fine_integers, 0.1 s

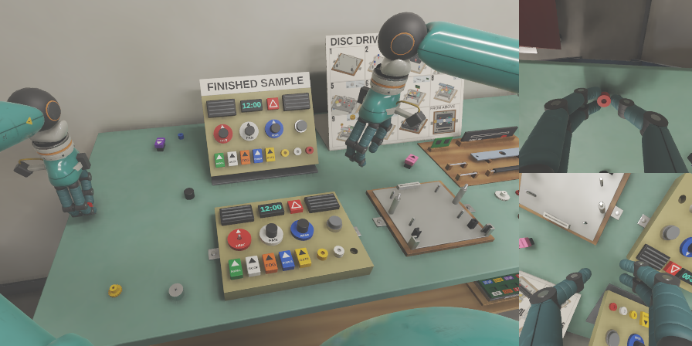R 521 -175 927, 0 0 -100, -50 86 0, 40, tips 0 -29 145, 12 28 146, -12 28 146. L 579 429 823, 1 -1 -100, 100 -1 1, 12, tips 0 15 146, 12 -14 147, -12 -14 147. Base. Camera 69 153 1319, 73 -16 -67, -20 -98 1
52118,-17516,92686,8170,-30319,71,3982,0,-2913,14536,1152,2786,14637,-1152,2771,14650,57855,42863,82325,22245,22057,26,1217,0,1532,14592,1152,-1429,14681,-1151,-1361,14710,0,0,0

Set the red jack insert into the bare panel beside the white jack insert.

52106,-17507,92697,8170,-30318,71,3969,0,-2918,14522,1151,2810,14622,-1152,2808,14621,57856,42863,83825,22243,22056,27,0,0,532,14292,1152,-729,14481,-1151,-961,14510,4,-9,0
